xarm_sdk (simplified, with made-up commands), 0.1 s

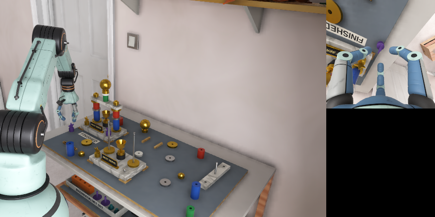R 424 407 92, -1 0 -100, 7 100 0, 47, tips 0 -32 147, 27 16 147, -27 16 147. Base. Camera -351 -727 754, 74 53 -41, 60 -80 6
arm.set_servo_cartesian([423.6, 407.1, 92.3, 180.0, -0.3, 176.1])
arm.set_gripper_position(284)
arm.move_thumb(0.0, -31.9, 146.7)
arm.move_index(27.4, 15.7, 146.5)
arm.move_middle(-27.4, 15.8, 146.6)
base.move(0.0, 0.0, 0.0)

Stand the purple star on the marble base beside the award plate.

arm.set_servo_cartesian([423.9, 407.3, 89.0, 179.9, -0.3, 176.0])
arm.move_thumb(0.0, -32.0, 146.7)
arm.move_index(27.9, 15.6, 146.4)
arm.move_middle(-27.6, 16.3, 146.3)
base.move(0.0, 0.2, 0.0)
